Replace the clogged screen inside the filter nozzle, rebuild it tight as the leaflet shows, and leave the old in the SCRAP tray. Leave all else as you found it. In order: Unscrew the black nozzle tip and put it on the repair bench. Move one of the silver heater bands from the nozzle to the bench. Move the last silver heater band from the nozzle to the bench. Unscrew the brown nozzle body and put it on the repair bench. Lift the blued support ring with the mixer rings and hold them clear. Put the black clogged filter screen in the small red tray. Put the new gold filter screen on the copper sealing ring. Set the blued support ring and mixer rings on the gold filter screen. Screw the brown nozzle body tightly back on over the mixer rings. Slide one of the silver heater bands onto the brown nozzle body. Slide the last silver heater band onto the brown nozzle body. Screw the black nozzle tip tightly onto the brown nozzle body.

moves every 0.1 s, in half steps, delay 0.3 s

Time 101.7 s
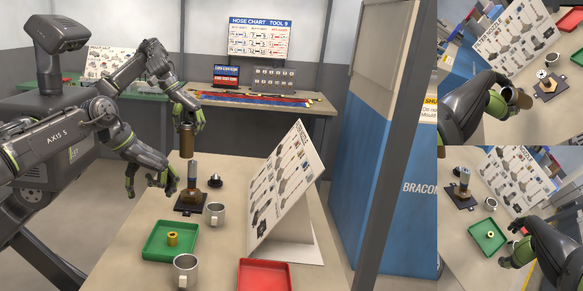C521 R465601430500600500596500528069t515505624i524588625m507589625r490540566l479539560e397571364 L478595524500600500405500532040t515481624i524427625m507427625r490457556l478458551e434546608

L496578502500510500500e508536508
L496556500e508522502
L496536498e508514500
L496520500e506510498
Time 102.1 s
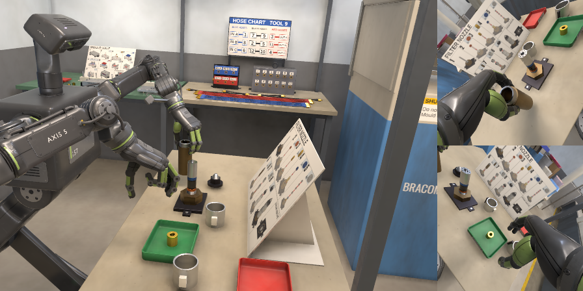C521 R465601430500600500596500528069t515505624i524588625m507589625r490540566l479539560e397571364 L478615528500600500418500558040t515481624i524427625m507427625r490457556l478458551e434559614

L498506500e502504502
hold
hold
L498498502t502465488i498518495m499516495
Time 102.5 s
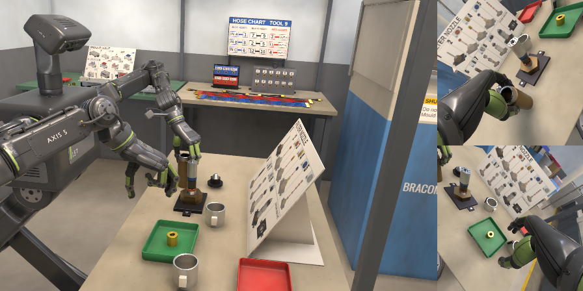C521 R465601430500600500596500528069t515505624i524588625m507589625r490540566l479539560e397571364 L478623528500600500418500558040t515481624i524427625m507427625r490457556l478458551e435561614

L498500502t501485497i499508498m500507498
Lt500501500i500499500m500499500
L498498502t500503500i500497500m500497500
Lt500504500i500496500m500496500
L498494500500498500500t500512499i500488500m500488500r500502503l501502502
L498480500t500509500i500490500m500490500r500503504l500501503
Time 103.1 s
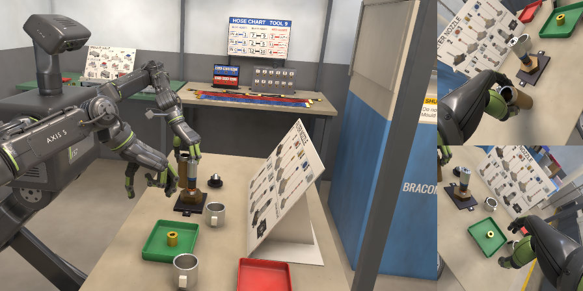C521 R465601430500600500596500528069t515505624i524588625m507589625r490540566l479539560e397571364 L478623528500600500418500558043t515483624i524425625m507426625r490457556l478458551e435561614

L498460500t500504500i500496500m500495500r500502507l501502505
L498436500l500501503e486474501
L500420498t500498500r500500504e486464497
L503414480t500498500l500500502e501456482
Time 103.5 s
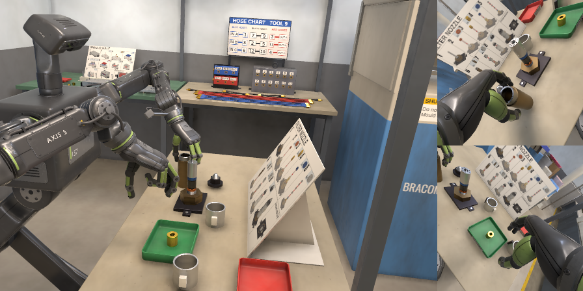C521 R465601430500600500596500528069t515505624i524588625m507589625r490540566l479539560e397571364 L477620528500600500418500557063t515493624i524414625m507415625r490459559l478459553e434560614

L508418458r500500502e520448463
L514438431r500500502e541442440
L519456411500502500500l500500502e552442423
L523472403e556450413
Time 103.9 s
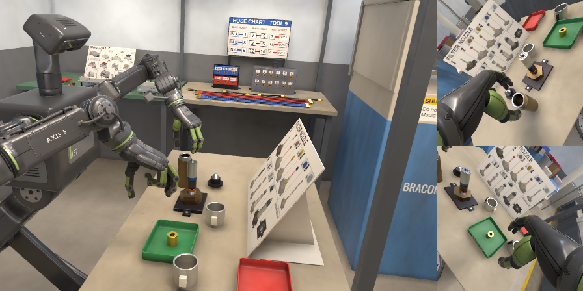C521 R465601430500600500596500528069t515505624i524588625m507589625r490540566l479539560e397571364 L478604525500600500418500557060t515491624i524416625m507416625r490460564l478460557e434551610

L521482407e550460413
L516506425l501501501
L511534447
L505562476
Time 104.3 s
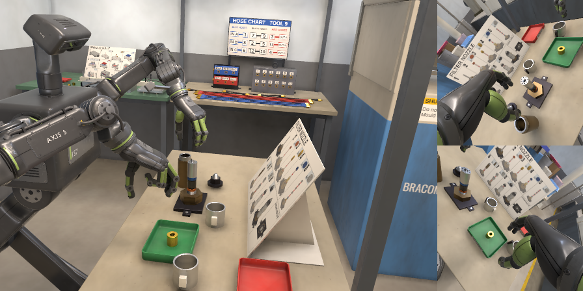C521 R465601430500600500596500528069t515505624i524588625m507589625r490540566l479539560e397571364 L483595506500600500418500558059t515490624i524416625m507416625r490460566l478460559e445540593

L502578494
L498580502e524530493
L498572502e520526493
L496556502e516522495
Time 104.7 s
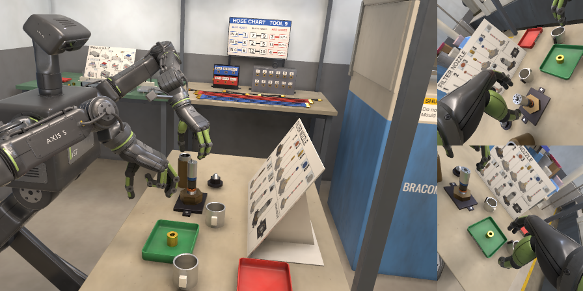C521 R465601429500600500596500528069t515505624i524588625m507589625r490540566l479539560e397571364 L485605496500600500418500558059t515490624i524416625m507416625r490460566l479461560e453543585

L496538502
L498518502
hold
hold
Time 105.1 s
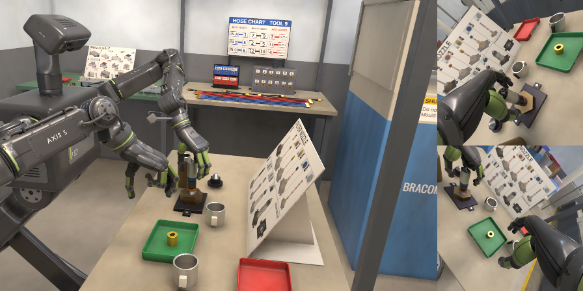C521 R465601430500600500596500528069t515505624i524588625m507589625r490540566l479539560e397571364 L485619496500600500418500558059t515490624i524416625m507416625r490460566l479461560e456547583

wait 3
L498496504
hold
hold
L498498502
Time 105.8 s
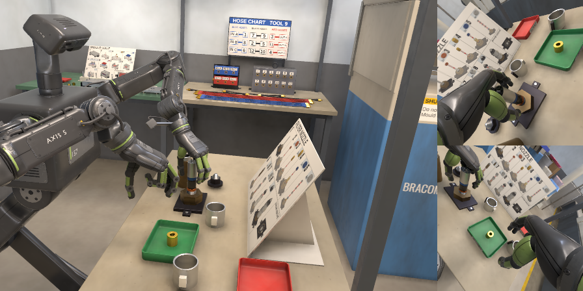C521 R465601430500600500596500528069t515505624i524588625m507589625r490540566l479539560e397571364 L485621496500600500418500558059t515490624i524416625m507416625r490460566l479461560e457548583

hold
Lt500494500i500506500m500506500
L500498502500502500500t500488500i500512500m500512500
L500500504500504500500t500488500i500512500m500512500
L500500504t500489500i500512500m500512500
L500498504t500490500i500510500m500511500
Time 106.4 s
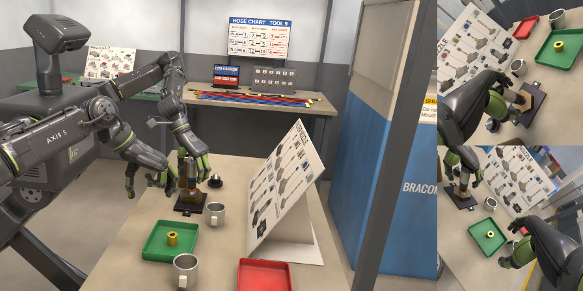C521 R465601430500600500596500528069t515505624i524588625m507589625r490540566l479539560e397571364 L485620496500600500418500558054t515488624i524419625m507419625r490460566l479461560e456548584

L500498502t500492500i500505500m500505500
Lt500497500m500504500
L498498502500498500500t501494498i499504499m499504498
Lt502480494i498512497m499511496r500500498l500499498
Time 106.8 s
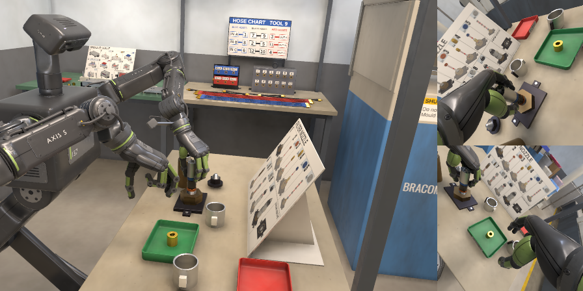C521 R465601430500600500596500528069t515505624i524588625m507589625r490540566l479539560e397571364 L486621497500600500419500559026t515474624i524433626m507434626r490460566l479461560e456548584

Lt504468487i498517494m499516493r500500497l501500497
L498496502t503470488l501500497
L498488502t503470489i498517495r500500497l501500497
L498480500t503473490i497516495m500512495r500500497
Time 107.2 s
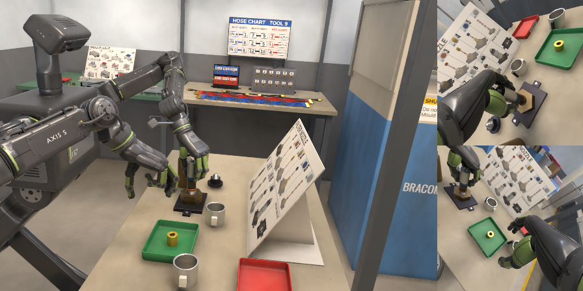C521 R465601430500600500596500528069t515505624i524588625m507589625r490540566l479539560e397571364 L486621497500600500419500558022t515473624i524435625m506436625r490460565l479461559e456548584

L498476500t504476492i497515496m500511496l500500498
L498476500t504480494i497512496m500509497r500500497l500500498
L498482500t504484495i497510497m500507497l500500498
Lt503487497i497509498m500506498r500499497l500499498
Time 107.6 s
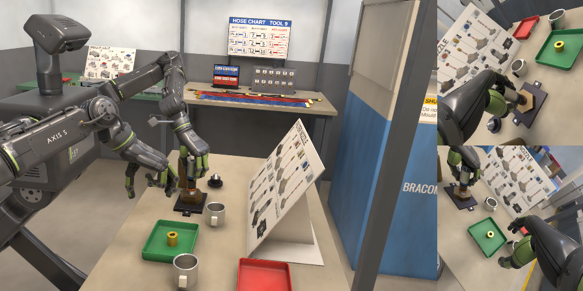C521 R465601430500600500596500528069t515505624i524588625m507589625r490540566l479539560e397571364 L486619497500600500419500558021t513472624i525435626m506437625r490460561l479461555e456547584

Lt503490497i498507498m500504498l500499498
Lt502491498
Rt500507500i500494500m500494500 L496494502t502491498i499507498m500503499r499499499l500499499
Rt500505500i499498500m500498500 L496484502t502489498i499508498m500504499
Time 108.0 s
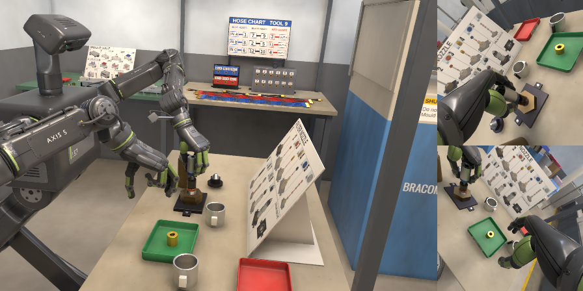C521 R465601430500600500596500528069t515505624i524588625m507589625r490540566l479539560e397571364 L486616497500600500419500558022t515473624i524435626m506437625r490459558l479460553e455546584

Rt501518499i499492500m500492499r500500498l500500498 L496470502t502485496i499509497m500506498l500499499
Rt500505500i500495500m500495500r501500500l500499500 L498454500i498510497r500499499
R498496504t500504500m500495500l500500501 L498442500500498500500t502486496i498509497e482472503
R503494520t500500501m500499500r500500501l500500501 L496432502t502487497m500505498r500499499e478470503
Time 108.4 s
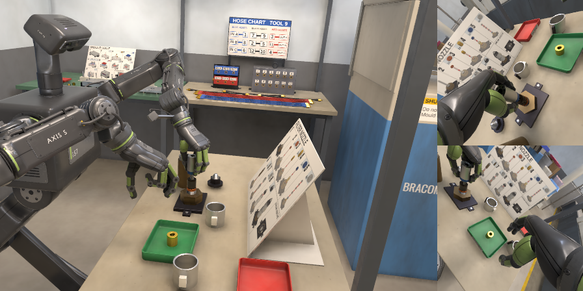C521 R465601430500600500596500528058t515512624i523584625m507585625r490540566l479539559e397571364 L486613497500600500419500558022t515473624i524435626m506436625r490458557l478459551e454545585

R510492542500498500500t501516497i499492499m500493498r499500499l500501499 L496430506500500500500e478474507
R520490569498496500500t499500500i500497500m500497500r499500500l501500500 L499440518e479484517
R527488593498494500500t500508499i500494500m500494500r500500499l501500499 L502456530r500499500e479494527
R532486606500492500500t499491501i500502500m500501501r500500501l500500501 L501478548t502486496e476508541
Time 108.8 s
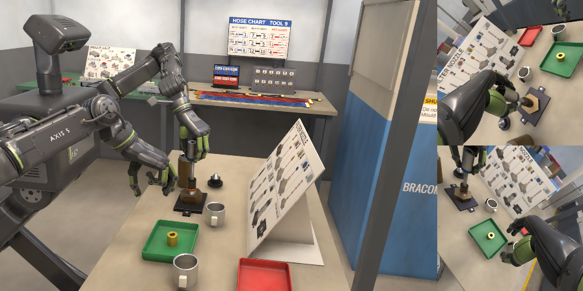C521 R466600434500600500596500529044t515520624i524578625m507579625r490540566l478539559e401569365 L486600497500600500418500558022t515473624i524435626m506437625r490458556l478458551e450540586

R532484608500494500500i500502500 L499496562e473518551
R530484609500494498500 L498510574e469530562
R530484607500494498500 L498516578e465538566
R530484607500494498500m500501500 L498522580t502486496i498510497m500506498e461544568
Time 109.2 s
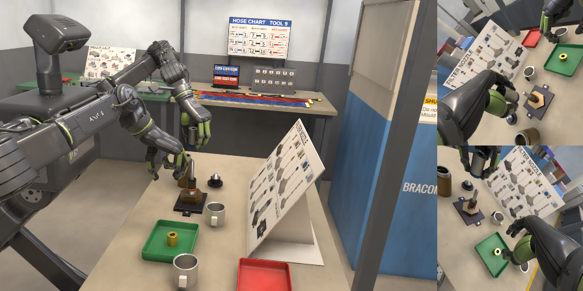C521 R473598455499600500594501533042t515519624i523576625m507576625r490540566l478539560e422560376 L486596506500600500418500558022t515473624i524435626m506437625r490457556l478458551e445541594

R529484605502494500500 L500526578t502485496e459544562
R530488605502492500500 L500534576
R529498597 L500540570
R522526575500496498500 L499550562
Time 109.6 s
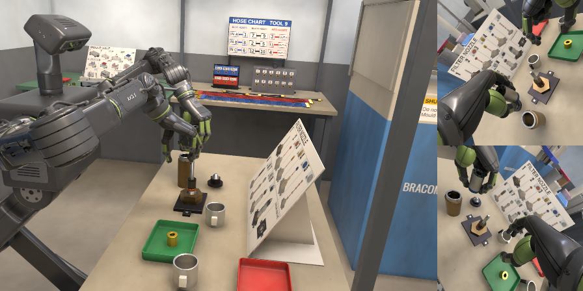C521 R480595478500600499593501538046t515516624i524577625m507577625r490540566l478539560e439552394 L486601523500600500419500558022t515473624i524435626m506437625r490457556l478458551e437550608

R512554547502496498500 L499558552
R505576520 L498566538
R500586502e516540505 L499570528
R498586496e512538501 L499574516
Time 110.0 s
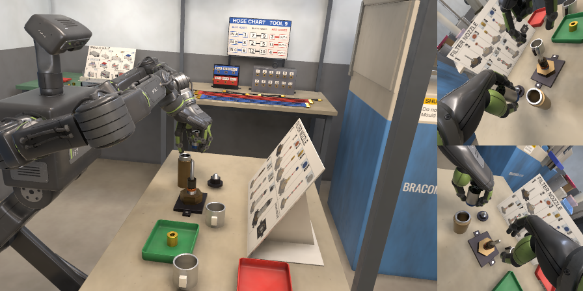C521 R486600495500600499591501541046t515516624i524577625m507577625r490540566l478539560e449554409 L486612538500600500419500558022t515473624i524435626m506437625r490457556l478458551e429561618

R498578498 L498574508e500524506
R496560500 L498568504e506514500
R498540498 L498558500e510518497
R498520498 L498542498e510524497
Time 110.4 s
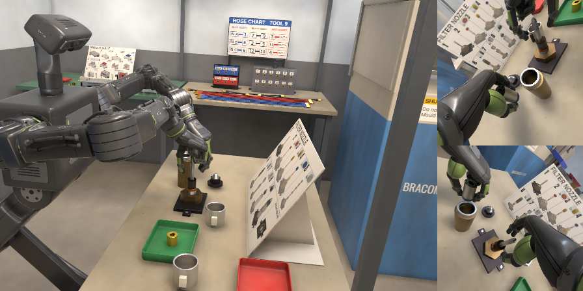C521 R486619496500600500591500541046t515516624i524577625m507577625r490540566l478539560e452562409 L486629542500600500419500558022t515473624i524435626m506437625r490457556l478458551e427568620

L496528498
L498512498t501486496m500505498
hold
hold
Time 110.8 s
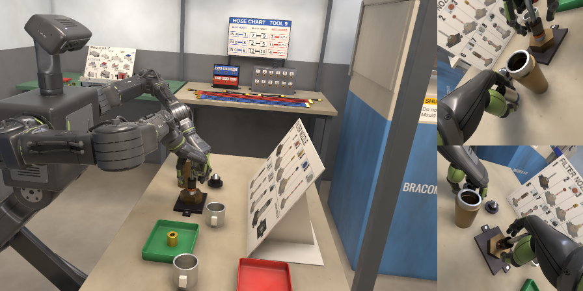C521 R486624496500600500591500541046t515516624i524577625m507577625r490540566l478539560e453565409 L486639542500600500419499558022t515473624i524435626m506437625r490457556l478458551e429572620

hold
hold
R498498496
R498498494 L498496494
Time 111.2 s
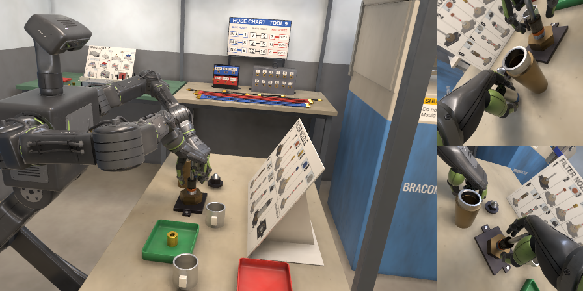C521 R486624496500600500591500541046t515516624i524577625m507577625r490540566l478539560e453565409 L486640542500600500418500558022t515473624i524435626m506437625r490457556l478458551e429572620

hold
R498498496
hold
hold
R498498498500502500500t500505500i500496500m500496500
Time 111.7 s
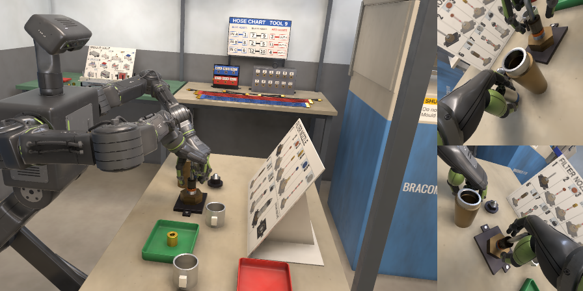C521 R486624495500600500591500541046t515516624i524577625m507577625r490540566l478539560e453565409 L486640542500600500419500558022t515473624i524435626m506437625r490457556l478458551e430572620

R498498500500504500500t500512500i500488500m500488500
hold
R498496500t500511500i500489500m500489500
Rt501503499i500498499m500498499l501500499
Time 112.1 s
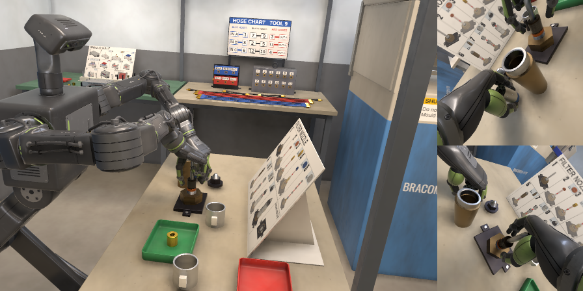C521 R486624495500600500591500541042t515518624i524575625m507575625r490540566l478539560e453565409 L486640542500600500419500558022t515473624i524435626m506437625r490457556l478458551e430572620

R498498498500498500500t502515495i499493497m499494497r500500498l501500498
Rt504529488i498486495m499488494r500500497l501500497
R498498498500498500500t504535484i497482494m499484493
Ri497481494r500500497l501500497
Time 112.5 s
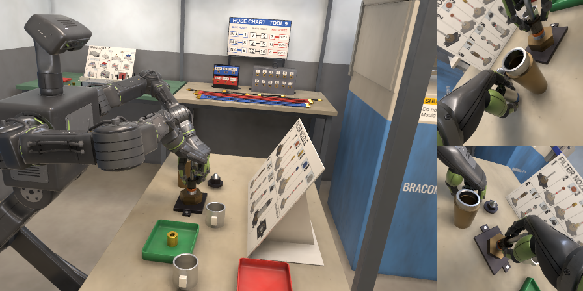C521 R486624495500600500592500540023t515527624i524566625m507565625r490540566l479539560e453565409 L486640542500600500418500558022t515473624i524435626m506437625r490457556l478458551e430572620

R498494500t505534485i497479493m500485494r500500497
R498478500l501500498
R498456500t505531486i498480493r500500497l500500498
R498432500t505529488i497483494m499487494l500500498
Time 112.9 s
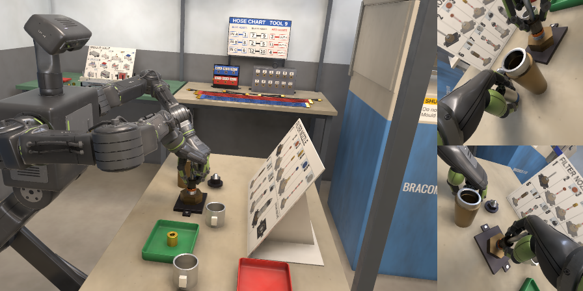C521 R486624495500600500591500541018t514531623i523565625m506563624r490540562l479539556e453565409 L486640542500600500419500558022t515473624i524435626m506437625r490457556l478458551e430572620

R496416500t504525490i497486495m499489495r500501497l500500498
R496408500t504522492i497488496m499491496l500501498
R498408498t504520493i498488496m500492496r500501498e484452501
R502412492t504519494i498488496m500492497r500501498e482456499
